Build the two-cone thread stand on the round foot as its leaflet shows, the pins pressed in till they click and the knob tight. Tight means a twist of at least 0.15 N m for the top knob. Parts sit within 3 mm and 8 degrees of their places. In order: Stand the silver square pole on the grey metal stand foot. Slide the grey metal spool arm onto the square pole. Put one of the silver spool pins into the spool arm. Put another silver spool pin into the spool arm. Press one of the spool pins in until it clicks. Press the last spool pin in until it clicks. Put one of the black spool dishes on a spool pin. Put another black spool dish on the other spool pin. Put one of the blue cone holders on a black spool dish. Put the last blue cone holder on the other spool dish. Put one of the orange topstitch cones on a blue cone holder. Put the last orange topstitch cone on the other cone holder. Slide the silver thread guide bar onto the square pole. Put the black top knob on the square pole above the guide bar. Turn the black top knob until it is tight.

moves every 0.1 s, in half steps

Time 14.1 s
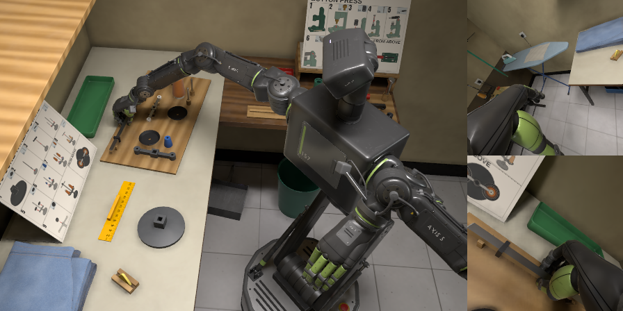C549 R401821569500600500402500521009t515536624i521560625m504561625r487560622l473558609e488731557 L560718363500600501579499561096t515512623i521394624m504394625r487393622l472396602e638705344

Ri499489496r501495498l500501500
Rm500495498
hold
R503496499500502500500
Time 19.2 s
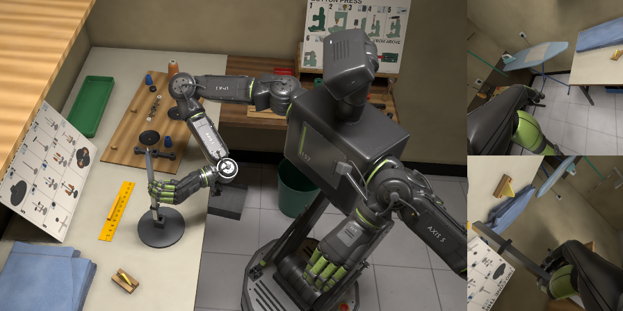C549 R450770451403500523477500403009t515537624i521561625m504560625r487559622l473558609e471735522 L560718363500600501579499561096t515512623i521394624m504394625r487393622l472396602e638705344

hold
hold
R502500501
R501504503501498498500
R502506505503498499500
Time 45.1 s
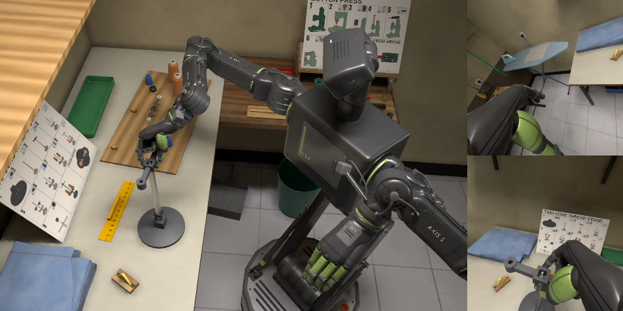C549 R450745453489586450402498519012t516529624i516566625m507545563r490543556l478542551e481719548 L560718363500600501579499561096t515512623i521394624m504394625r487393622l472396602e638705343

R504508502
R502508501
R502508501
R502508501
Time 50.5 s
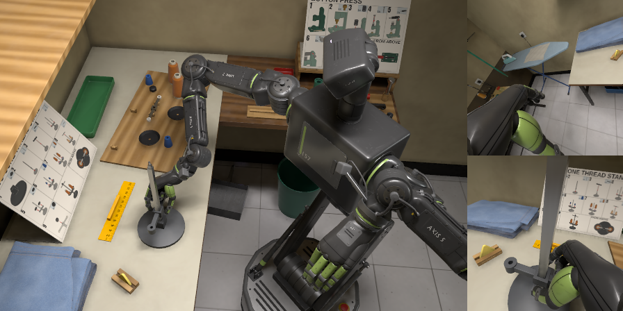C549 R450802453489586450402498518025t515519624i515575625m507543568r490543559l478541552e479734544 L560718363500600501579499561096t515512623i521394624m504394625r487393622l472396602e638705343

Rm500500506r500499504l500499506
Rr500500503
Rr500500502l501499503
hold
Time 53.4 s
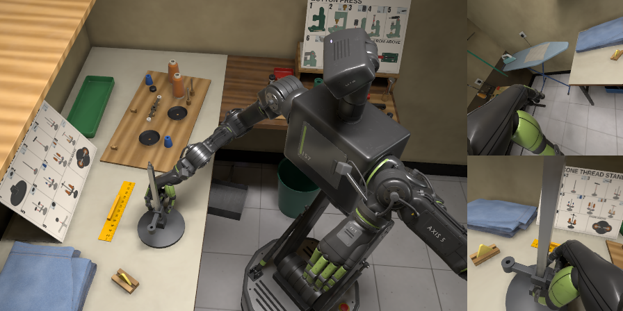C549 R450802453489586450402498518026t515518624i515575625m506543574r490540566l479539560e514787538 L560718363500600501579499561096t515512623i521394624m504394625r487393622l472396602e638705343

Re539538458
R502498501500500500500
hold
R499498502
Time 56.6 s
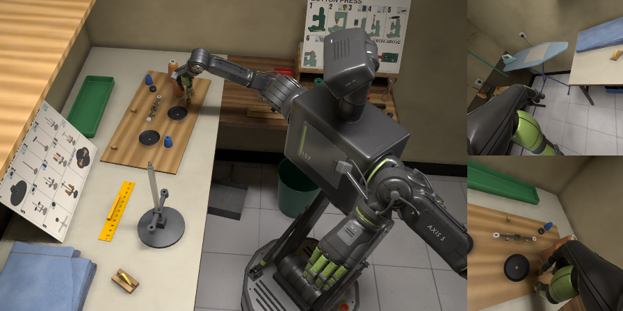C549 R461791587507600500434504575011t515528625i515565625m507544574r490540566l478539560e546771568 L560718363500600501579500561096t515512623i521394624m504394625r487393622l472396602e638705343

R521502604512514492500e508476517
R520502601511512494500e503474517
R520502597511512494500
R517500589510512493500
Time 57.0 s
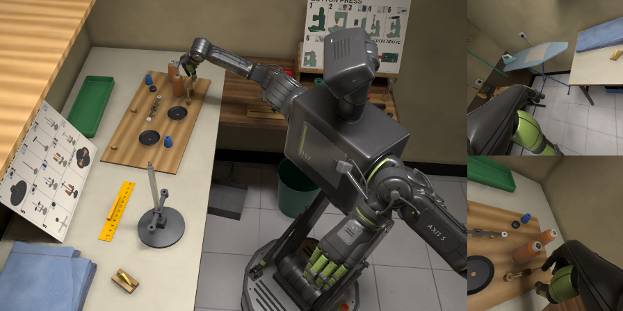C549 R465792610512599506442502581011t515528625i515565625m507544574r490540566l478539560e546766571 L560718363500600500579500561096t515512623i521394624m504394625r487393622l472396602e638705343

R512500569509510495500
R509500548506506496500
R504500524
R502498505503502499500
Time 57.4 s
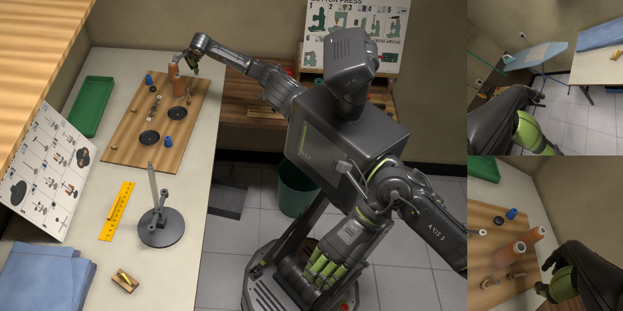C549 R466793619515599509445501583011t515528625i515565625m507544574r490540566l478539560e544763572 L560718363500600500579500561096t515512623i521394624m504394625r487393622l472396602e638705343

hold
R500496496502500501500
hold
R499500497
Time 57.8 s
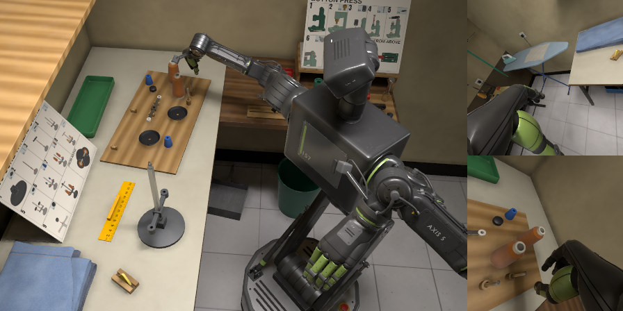C549 R467792619514598510445500584011t515528625i515565625m507544574r490540566l478539560e544764572 L560718363500600501579500561096t515512623i521394624m504394625r487393622l472396602e638705343

R492514494500498500500
R483528490500494500500
R483538490
R488544492500496500500
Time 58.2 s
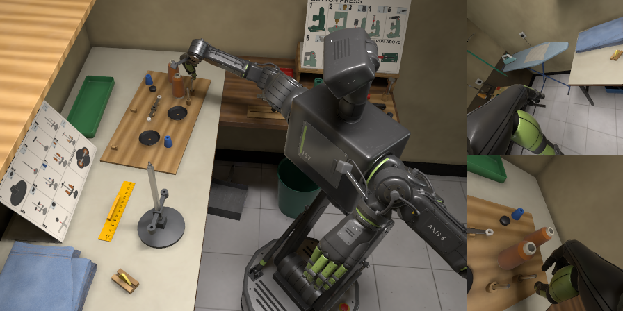C549 R463799618514598510443500582011t515528625i515565625m507544574r490540566l478539560e543765571 L560718363500600500579500561096t515512623i521394624m504394625r487393622l472396602e638705343

R494542495
R499534497
R501518498
R501504498
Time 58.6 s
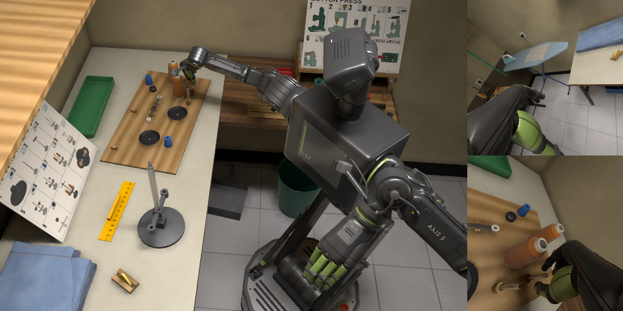C549 R463806618514599510442500582011t515528625i515565625m507544574r490540566l478539560e543768570 L560718363500600500579500561096t515512623i521394624m504394625r487393622l472396602e638705343

hold
Rt500506500i500496500
hold
Rt499506499i500496500
Rt500505499i501496500
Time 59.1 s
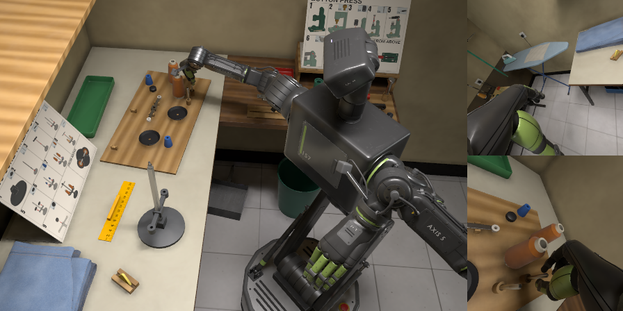C549 R463806618514599510442500582003t515534625i515561625m507544574r490540566l478539560e543768570 L560718363500600500579500561096t515512623i521394624m504394625r487393622l472396602e638705343

Rt500505500i501496500
Rt500503500i500495500
Rt500503500i500496500
Rt500500499i500499500
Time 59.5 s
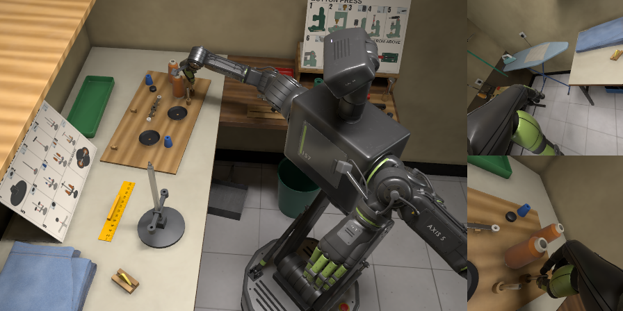C549 R463806618514599510442500582000t515538624i516557626m507544574r490540566l478539560e543768570 L560718363500600500579500561096t515512623i521394624m504394625r487393622l472396602e638705343

Rt501505498i501496498m500500499r500500499l500500499
Rt501506498i501494498m500500497r500500497l501500497
hold
Rm500500497r500500497l501501497
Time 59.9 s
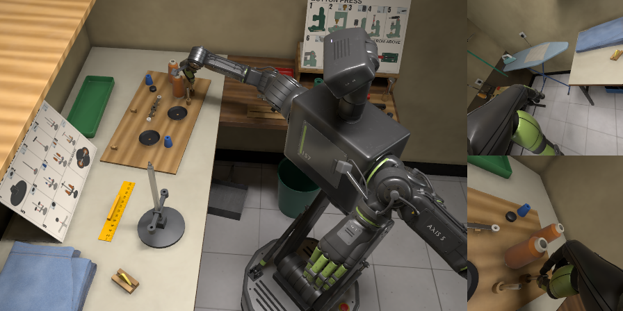C549 R463806618514599510442500582000t515539624i516556625m507544572r490540564l479539557e543768570 L560718363500600500579500561096t515512623i521394624m504394625r487393622l472396602e638705343

Rt500506498m500500497r500500497
Ri501494498m500500497r500500497l500500498
Rm500500497r500500497l500500498
Rm500500497l500500498
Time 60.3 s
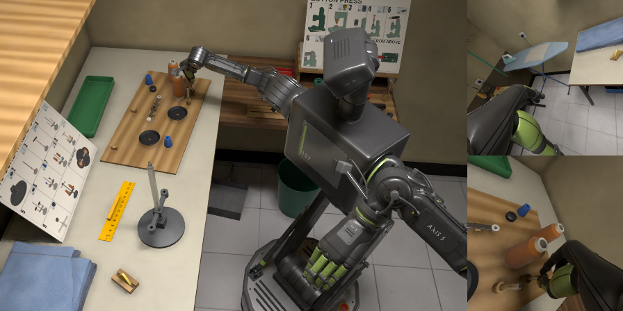C549 R463806618514599510442500582000t515539624i516556625m507544568r490540560l479540554e543768570 L560718363500600500579500561096t515512623i521394624m504394625r487393622l472396602e638705343

hold
Rm500500497r500501498l500501498
R500498496
hold
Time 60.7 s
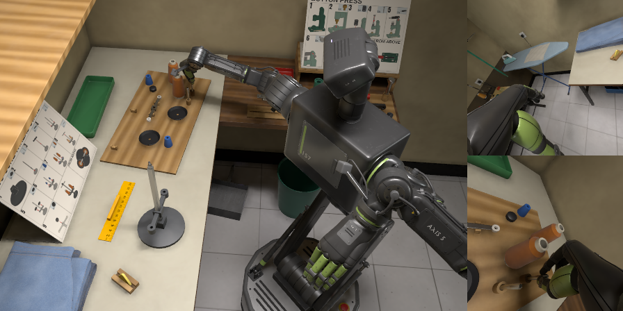C549 R463806617514599510442500582000t515539624i516556625m507544565r490541558l478541552e543768570 L560718363500600500579500561096t515512623i521394624m504394625r487393622l472396602e638705343

Rr499502499
hold
hold
Re505486509
R501496498e511468520
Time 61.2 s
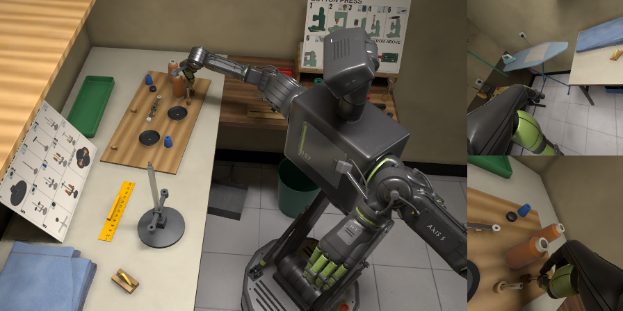C549 R463806617514598510442500582000t515539624i516556625m507544564r490542557l478541552e544767570 L560718363500600500579500561096t515512623i521394624m504394625r487393622l472396602e638705343

Re513458525
R498496499e511454525
Re509452524
R500494500e505452522
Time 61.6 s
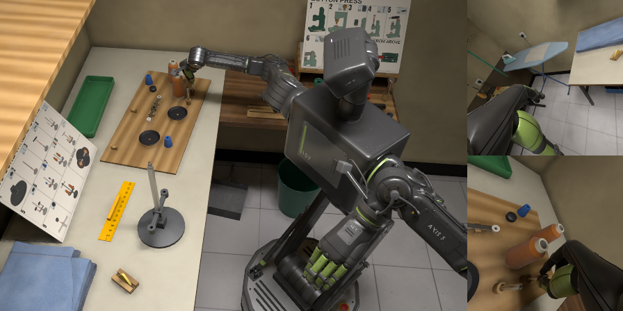C549 R463806617514598510443500582000t515539624i516556625m507544564r490542557l478541552e546757576 L560718363500600500579500561096t515512623i521394624m504394625r487393622l472396602e638705343

R501496498e504464515
Re502484505
hold
hold
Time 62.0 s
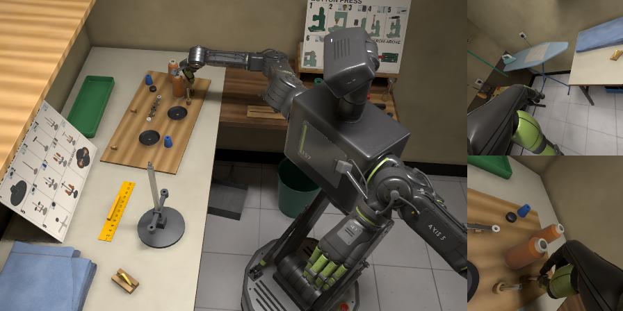C549 R463806617514599510442500582000t515539624i516556625m507544564r490542557l478541552e546752578 L560718363500600500579500561096t515512623i521394624m504394625r487393622l472396602e638705343

hold
R501472498e502512496
R499444497e498524490
R499420493e491528487
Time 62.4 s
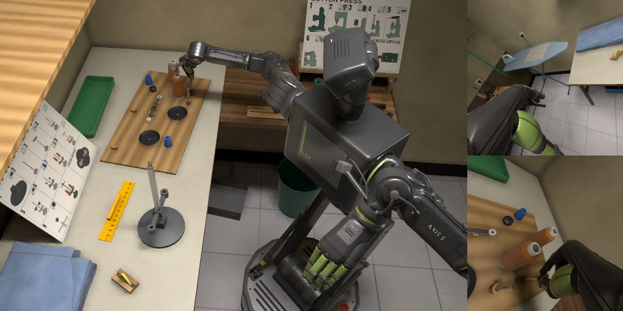C549 R463798617514599510442500582000t515539624i516556625m507544564r490542557l478541552e546755577 L560718363500600500579500561096t515512623i521394624m504394625r487393622l472396602e638705343

R496402489t501507498i501493497m500501499l500501500e478528486
R494396480500498500500i501492497e468516492
R486394467500494500500t501507498i501494498r500501499l500501499e459506494
R479404453500492500500t501508498i501493498m500500499e459494499
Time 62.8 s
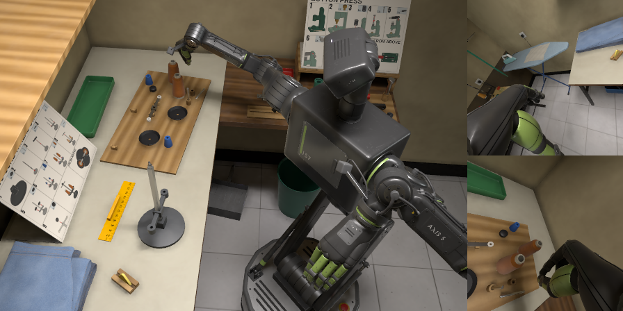C549 R461776612513599510440500580000t515542623i517553624m507545564r490543556l478542551e540759574 L560718363500600500579500561096t515512623i521394624m504394625r487393622l472396602e638705343

R475416443500490500500t500500501i500500501m499498511r500497509l501497508
R484450458t500501501i500499501
Ri500497501
R499498497i500498499m500501502
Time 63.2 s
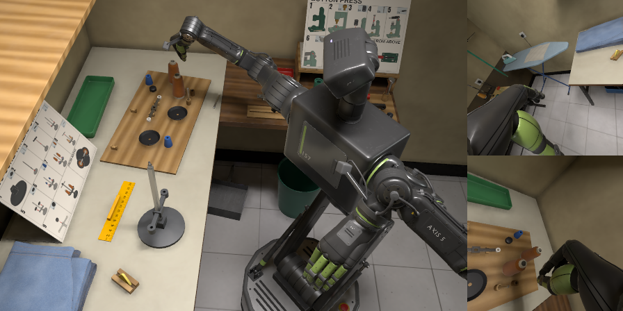C549 R458767605513599511437500578000t515541625i516554626m506543574r490540565l479539559e535756575 L560718363500600501579499561096t515512623i521394624m504394625r487393622l472396602e638705343

Rt501506498i501494498m500501498r500501499l500500499
R501498498t501505498m500500497r500501498l500500498
Ri501495499m500500497r500500497l501500497
Rm500500497r500500497l501501498
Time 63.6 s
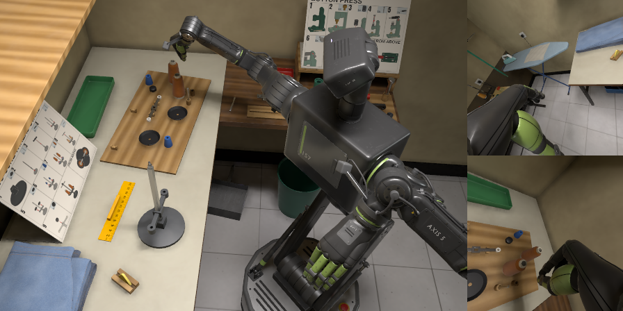C549 R458767605513599511437500578000t515542624i517553626m506544571r490540563l479539557e534756575 L560718363500600500579500561096t515512623i521394624m504394625r487393622l472396602e638705343

Rm500500497l501501498
Rr500501498l500501499
hold
Rl500500499
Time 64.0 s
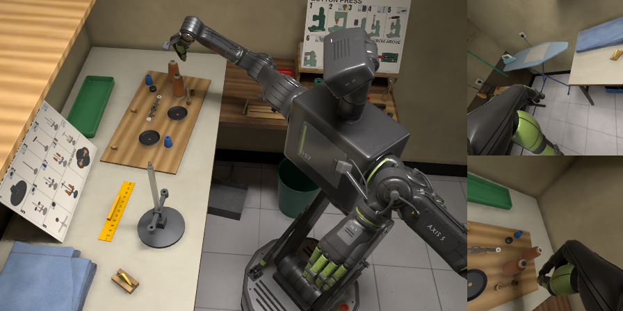C549 R458767605513599511437500578000t515541624i517553626m506544569r490541561l479540555e534756575 L560718363500600500579500561096t515512623i521394624m504394625r487393622l472396602e638705343

Ri500496499
Rt500504499
hold
Ri501496498
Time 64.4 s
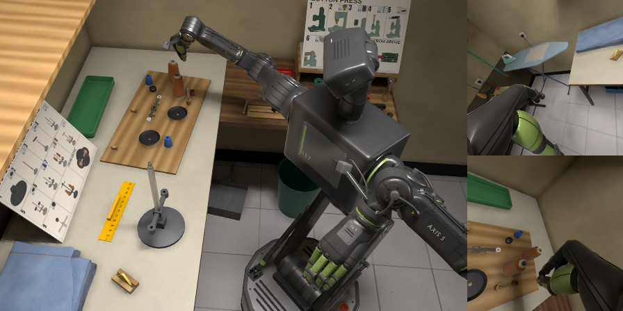C549 R458768605513599511437500578000t515541624i516552626m506544569r490541561l479540555e534756575 L560718363500600500579500561096t515512623i521394624m504394625r487393622l472396602e638705343

Rt501505498i501497499
Rt500503499i500501500
Rt500489502i499515503m500500501
Rt499471503i498533502m500500503r500500502l500500501
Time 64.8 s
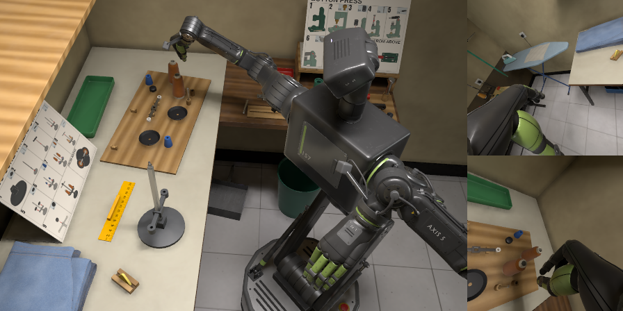C549 R458768605513599511437500578002t515536625i516562628m506543569r490541561l479540555e534756575 L560718363500600500579500561096t515512623i521394624m504394625r487393622l472396602e638705343

Rt501460502i499545498m500500505r500499503l500500502
Rt501462498m500500502r500499505l501499504
Rt501473496i500520496m500500502r500499503l501499504
Rt500485496i500508497m500500502r500500502l500500502
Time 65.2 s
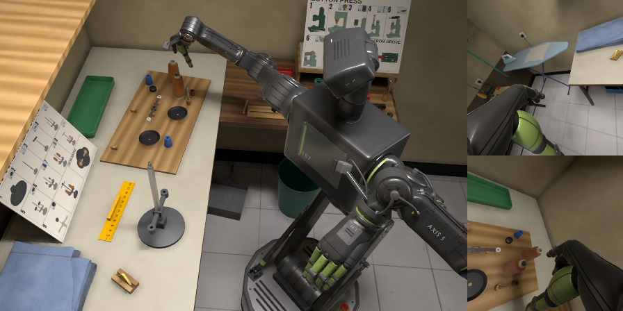C549 R458768605513599511437500578066t515492624i515603625m506543573r490540565l479539559e534756575 L560718363500600500579500561096t515512623i521394624m504394625r487393622l472396602e638705343

Rl500500501
hold
R512496499500496500500t500515501i500490500
R533496500500490500500t500517499i500489500
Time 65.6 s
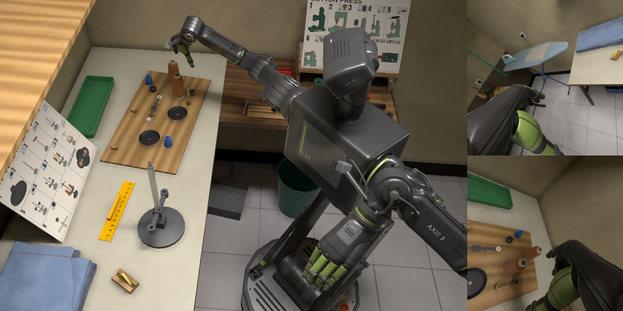C549 R459767605513599511436500577065t515492624i515600626m506543574r490540566l479539560e535757575 L560718363500600500579499561096t515512623i521394624m504394625r487393622l472396602e638705343

R557498500500480500500t500515495i500490498
R581498500499472502500t500511489i500489487
R596502502497468501500t500511485i501488483
R602512502498466499500t501512488i501490486
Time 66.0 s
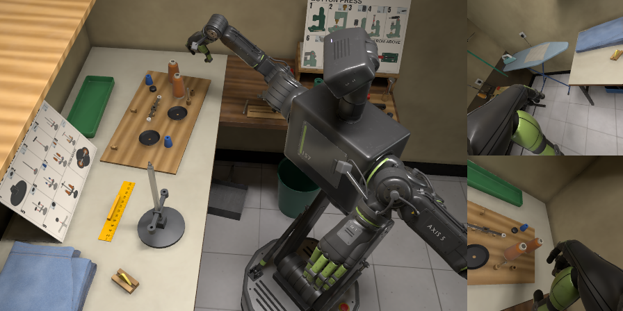C549 R478768607509599513420500561032t516514611i516579611m506543574r490540566l479539560e550763573 L560718363500600500579500561096t515512623i521394624m504394625r487393622l472396602e638705343

R600528502498468499500t501512493i501490494
R593544503498472499500t501509498i501490499
R584560503498476499500t501508500i501493500
R575572503498480499500t500501499i500499499m500500499r500500499l500500499
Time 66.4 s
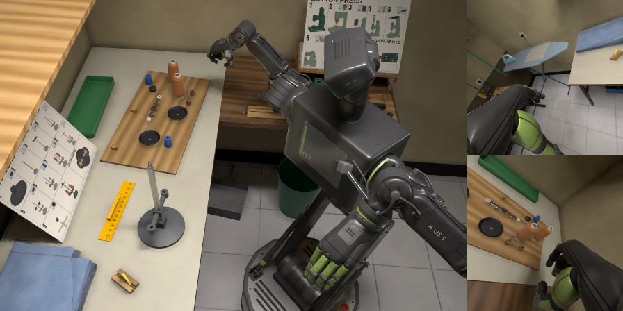C549 R495777608507599514411500545016t517525607i517569608m506543574r490540566l479539560e569771563 L560718363500600500579500561096t515512623i521394624m504394625r487393622l472396602e638705343

R571576504498482499500t499497500i500496500m501500500r500500501l501500500
R568578505500482500500t500500499i501495500m501500500l501500500
R571580504500482500500t500503500m500500501r500500501
R571580504498482499500t501504500m499500500
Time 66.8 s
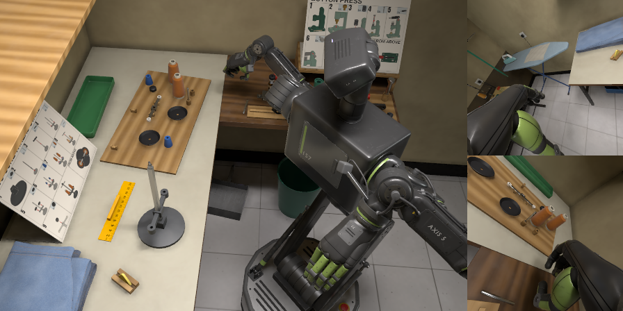C549 R513797609504599514405500531012t517526606i518564608m507543575r490540566l479539559e582777551 L560718363500600501579500561096t515512623i521394624m504394625r487393622l472396602e638705343

R563578502498484499500t501504500i500499500
R552578502500488500500t500499500
R537570501500490500500t500501499i500497499m500500499r500500499l500500499
R518556499t500499500i500499500m501500500l499500500
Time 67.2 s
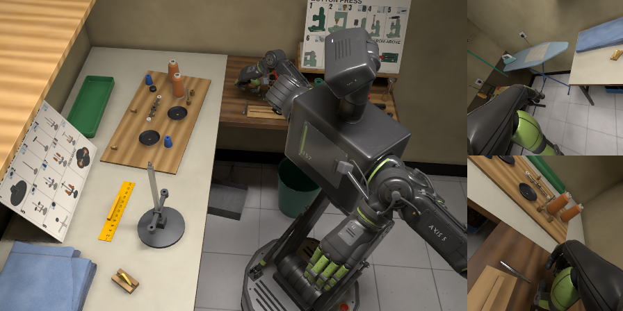C549 R523813610503599514402500522010t517528606i518562607m506543574r490540566l479539559e588780542 L560718363500600501579500561096t515512623i521394624m504394625r487393622l472396602e638705343

R504538500t500503499i500497499m500500499r500500499l500500499
Rt500500501i500501500m500500501r500500501l500500501
Rt500502501r500500501
Ri500502501
Rt500501500
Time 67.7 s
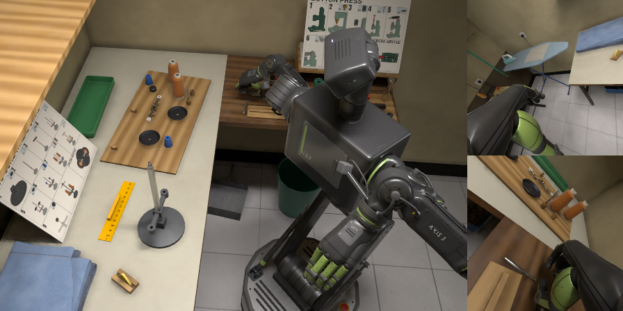C549 R523816610503599514402499522008t517530607i518563608m506543575r490540566l479539560e588781541 L560718363500600501579500561096t515512623i521394624m504394625r487393622l472396602e638705343

hold
hold
R497500501
hold
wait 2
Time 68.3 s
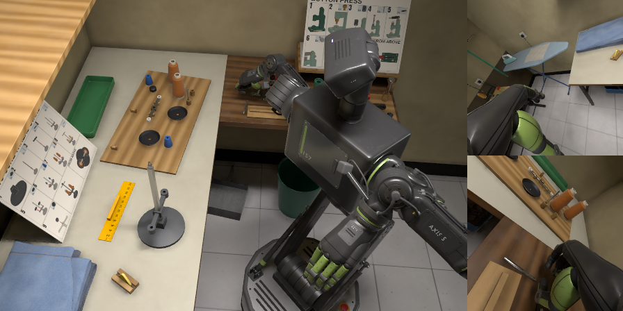C549 R523817611503599514402500522008t517530606i518564608m506543575r490540566l479539560e587781541 L560718363500600501579500561096t515512623i521394624m504394625r487393622l472396602e638705343

R497514497e492510494
R495532496501498498500
R497538497
R497538497
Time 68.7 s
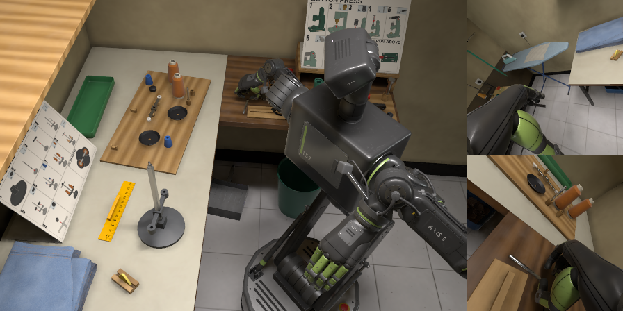C549 R523823610503599514402500521008t517530606i518564608m506543575r490540566l479539560e586783539 L560718363500600501579500561096t515512623i521394624m504394625r487393622l472396602e638705343

R499534497
R499528497
R498514499
hold
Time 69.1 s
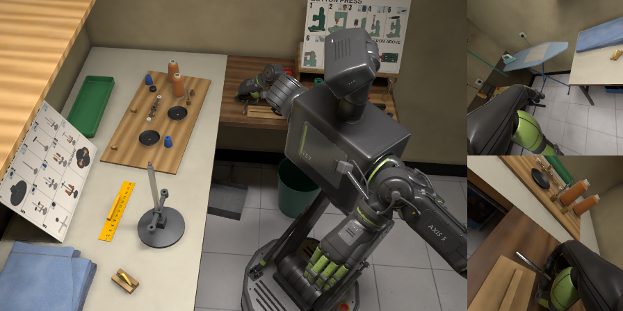C549 R523828610503599514402500521008t517530606i518564608m506543575r490540566l479539560e585784538 L560718363500600501579500561096t515512623i521394624m504394625r487393622l472396602e638705343

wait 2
R498500499
R498504499
R498506499
R498506499
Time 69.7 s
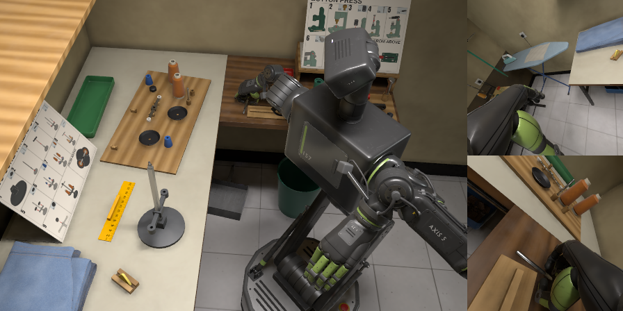C549 R523829610503599514402500521008t517530606i518564608m506543575r490540566l479539560e585785538 L560718363500600501579500561096t515512623i521394624m504394625r487393622l472396602e638705343

R498506499
R500506500
R500506500498500499500
R498498499500500500500
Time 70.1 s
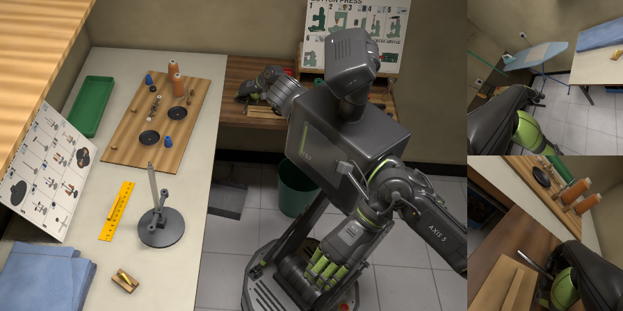C549 R522830610503599514402500521008t517530606i518563607m506543575r490540566l479539560e584785538 L560718363500600501579500561096t515512623i521394624m504394625r487393622l472396602e638705343

Ri499501501
hold
hold
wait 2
R500500500498500499500t500505500i500495500
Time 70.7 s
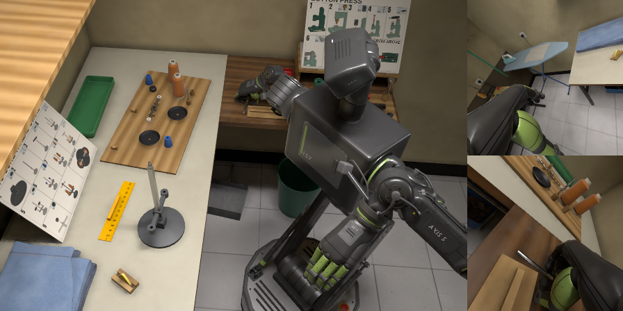C549 R523830610503599514402500521008t517530606i518564608m506543575r490540566l479539560e584785538 L560718363500600501579500561096t515512623i521394624m504394625r487393622l472396602e638705343

hold
Ri501495500
Ri501495500
Rt500501500i501495500
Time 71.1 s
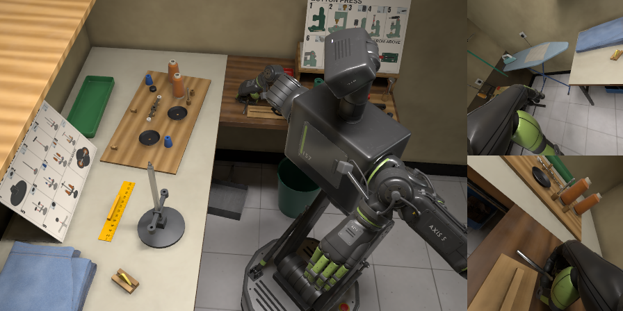C549 R523830610503599513402500521000t517535607i519557608m506543575r490540566l479539560e584785538 L560718363500600501579500561096t515512623i521394624m504394625r487393622l472396602e638705343

Rt500498500i500495500
Rt500496500i500495500
Rt500500499i500499499m500500499r500500499l500500499
Rt501504498i501498498m500500498r500500497l500501498
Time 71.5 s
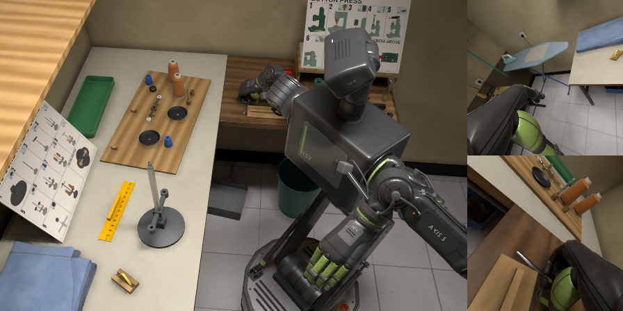C549 R523830610503599513402500521000t517534606i519553607m506543574r490540566l478539559e584785538 L560718363500600501579500561096t515512623i521394624m504394625r487393622l472396602e638705343

Rt501506498i501498498m500500497l501500497
R498500499i500497499m500500497r500500497l501500497
Ri500496498m500500497r500500497l501500498
Rt500505498m500500497r500500497l501500498
